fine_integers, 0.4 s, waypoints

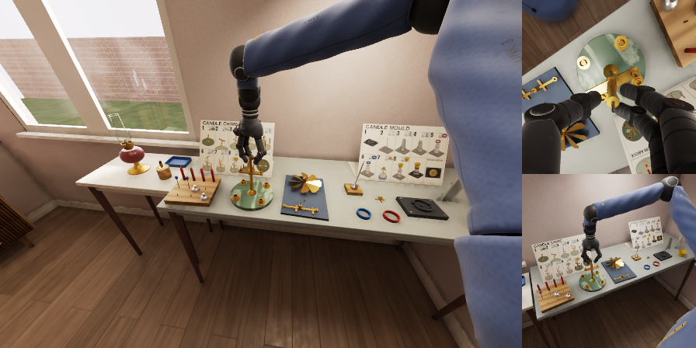R 788 -57 1007, -1 -1 -100, 76 65 -1, 21, tips 0 -22 176, 15 24 178, -15 19 177. Base. Head -7 34. Camera 144 -15 1374, 82 -10 -57, -12 -99 0
78783,-5654,100745,-13195,-28484,126,2102,0,-2202,17597,1517,2431,17804,-1517,1869,17728,0,0,0,-1247,6001

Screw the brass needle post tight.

79251,-5247,100751,-883,-31364,127,2107,0,-2285,17696,1517,2063,17805,-1517,2104,17809,-3,-3,-5,-1239,5998
